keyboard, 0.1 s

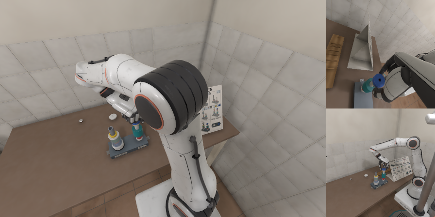R -144 523 435, -1 100 0, 98 1 -19, 34, tips 20 29 177, 21 104 178, 9 63 91, -14 58 82, -31 58 74. Base. Camera 737, 0 71 70, 100 0 0

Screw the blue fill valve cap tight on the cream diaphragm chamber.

> r1 q12 z3 middle 0 0 3 little 1 -2 3
